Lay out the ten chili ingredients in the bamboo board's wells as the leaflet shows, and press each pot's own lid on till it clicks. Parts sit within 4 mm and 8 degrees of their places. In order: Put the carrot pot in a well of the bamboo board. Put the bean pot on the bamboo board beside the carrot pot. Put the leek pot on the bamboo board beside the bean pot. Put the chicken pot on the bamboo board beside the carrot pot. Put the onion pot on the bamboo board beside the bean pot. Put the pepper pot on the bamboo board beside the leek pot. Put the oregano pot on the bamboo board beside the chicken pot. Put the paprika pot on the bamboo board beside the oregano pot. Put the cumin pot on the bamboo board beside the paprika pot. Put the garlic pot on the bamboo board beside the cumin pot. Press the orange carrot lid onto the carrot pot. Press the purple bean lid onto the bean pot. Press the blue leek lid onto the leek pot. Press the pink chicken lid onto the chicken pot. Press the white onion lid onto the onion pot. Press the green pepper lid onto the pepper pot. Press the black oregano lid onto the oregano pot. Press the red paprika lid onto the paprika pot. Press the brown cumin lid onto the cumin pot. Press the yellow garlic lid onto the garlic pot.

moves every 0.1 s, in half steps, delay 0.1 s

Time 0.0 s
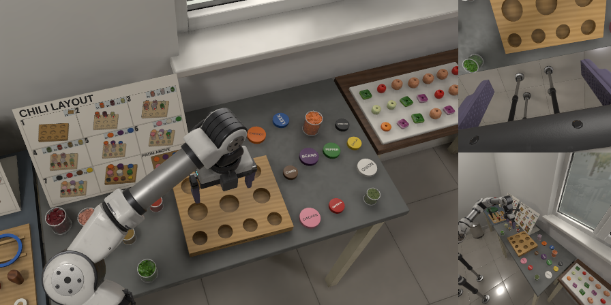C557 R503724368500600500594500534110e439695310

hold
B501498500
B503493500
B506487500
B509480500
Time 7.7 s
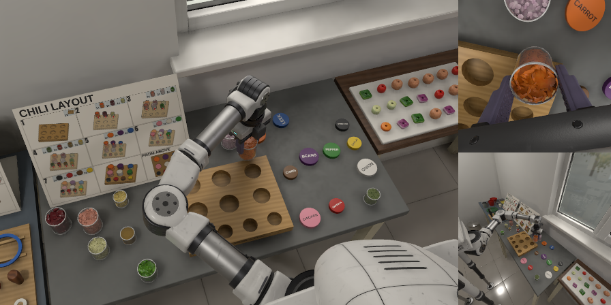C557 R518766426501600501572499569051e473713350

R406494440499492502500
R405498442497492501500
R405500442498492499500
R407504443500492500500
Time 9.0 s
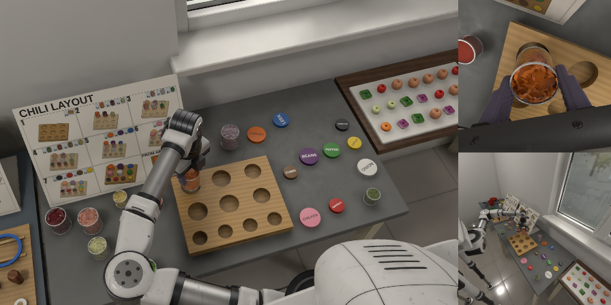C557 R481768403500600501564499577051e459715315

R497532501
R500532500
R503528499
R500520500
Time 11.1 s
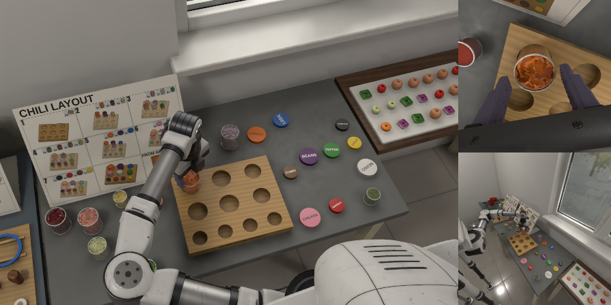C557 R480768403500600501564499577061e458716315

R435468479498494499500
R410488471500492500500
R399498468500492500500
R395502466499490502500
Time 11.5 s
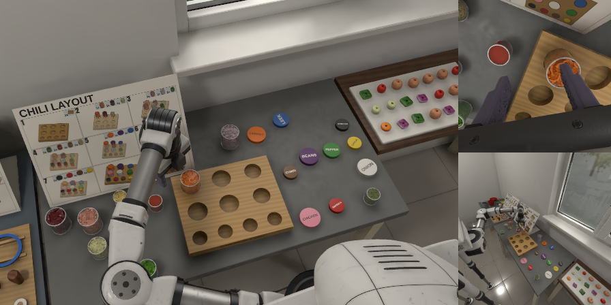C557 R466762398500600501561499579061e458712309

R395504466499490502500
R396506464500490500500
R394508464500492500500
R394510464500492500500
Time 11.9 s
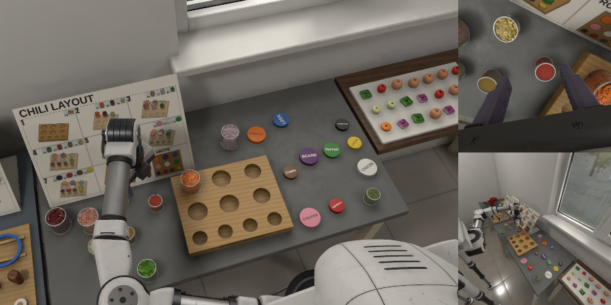C557 R445763391501600500556499583061e458714302

R395510466499490502500
R395512466499490502500
R395512466501490503500
R395514466502492501500
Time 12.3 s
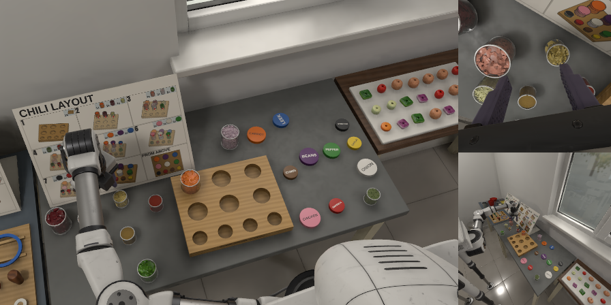C557 R423765384501600500550500586061e457715301

R395516466500492500500
R397520467499492502500
R404522470499490502500
R428522476
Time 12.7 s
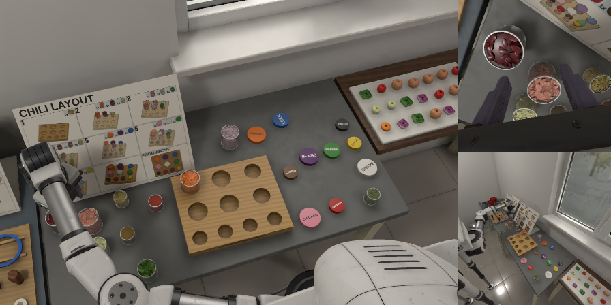C557 R402768377501600500545499589061e457718305

R453522487501496503500
R478514495
hold
hold
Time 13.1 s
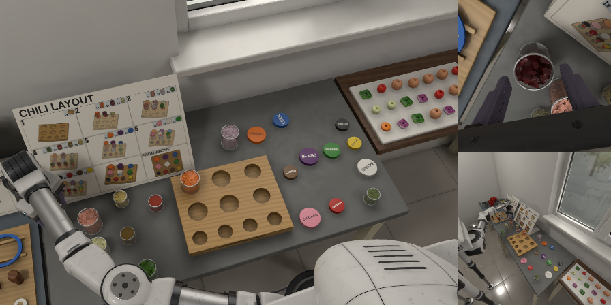C557 R393772374500600501543499591061e457720310

hold
R500514500
R501526498
R501536498
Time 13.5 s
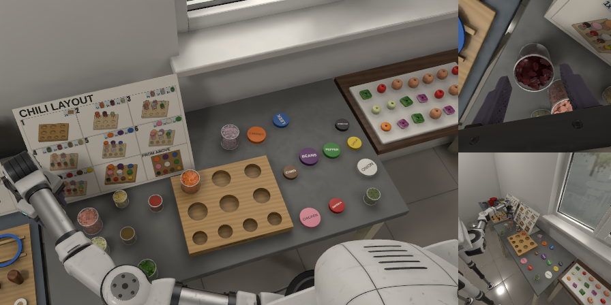C557 R393774374500600501542499591061e457720310

R500532500
R500524500
R500516500
hold
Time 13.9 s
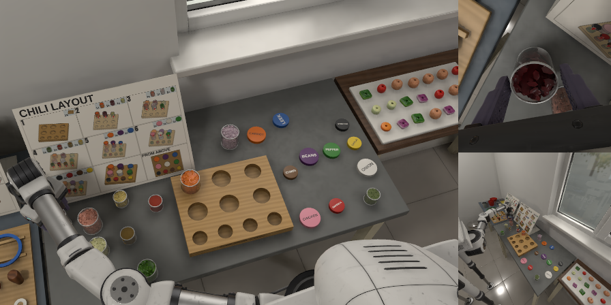C557 R393779374500600501542500591061e457723309

hold
hold
R500500500500500500482
hold
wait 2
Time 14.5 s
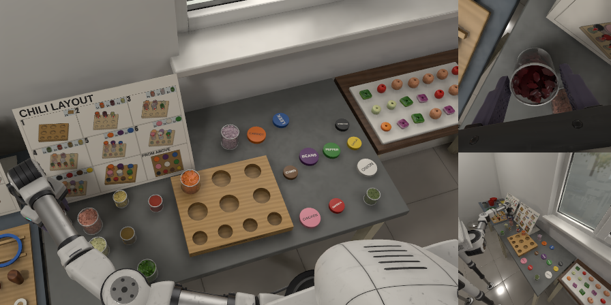C557 R393780374500600501542500591054e457724309

hold
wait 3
R500480500
R502458501
R504426502
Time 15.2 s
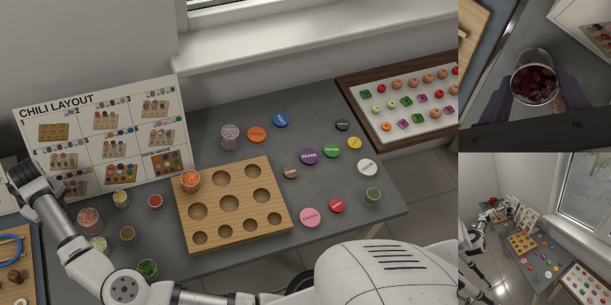C557 R393778374500600501542500591051e457723309

R514410504
R540408513
R570426523498502499500
R593444531498504499500
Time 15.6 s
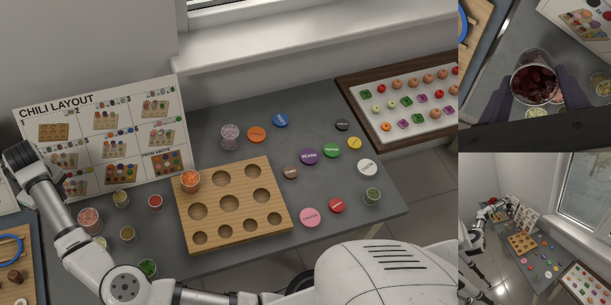C557 R399761375499600501543500591051e458715308

R603458533501504498500
R607468535501504498500
R609474535501504498500e501490487
R613480537499504497500e502494496
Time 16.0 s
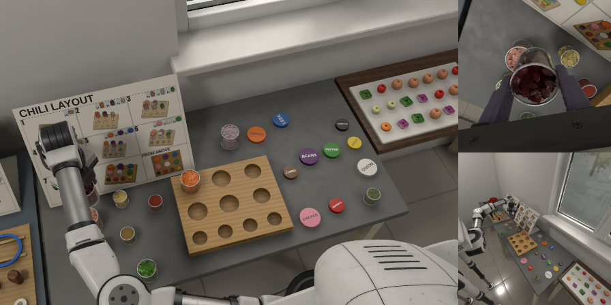C557 R419752382499600501545500589051e458710302

R613484537499504497500
R613488537501504498500
R613492537500504500500
R613496537500504500500
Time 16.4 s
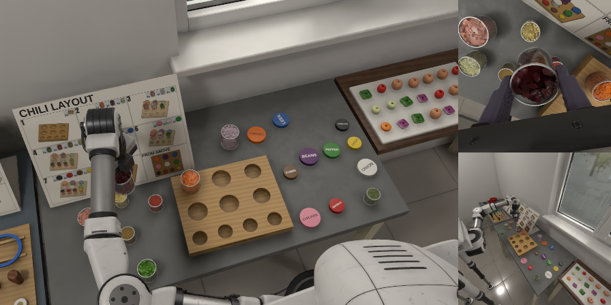C557 R442749390500600500548500588051e459708302

R612500539501504498500
R613504537501504498500
R611506536
R611510536500504500500
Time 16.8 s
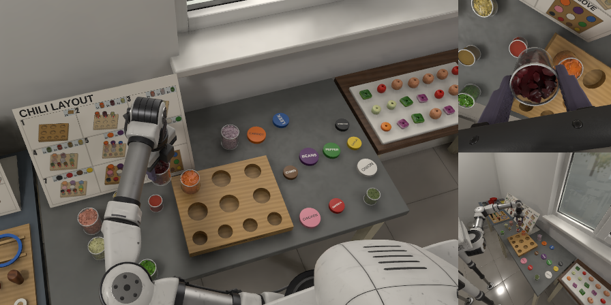C557 R465750397500600500550500587051e459706307

R610518538
R609528535501504498500
R603536533501504498500
R593552531500504500500
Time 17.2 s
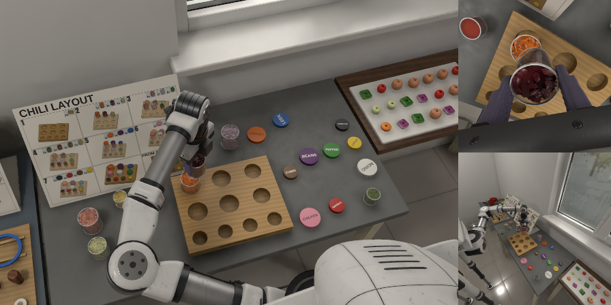C557 R487754405500600501552499585051e461706317

R580564527500504500500
R551562517
R525548506
R506526501
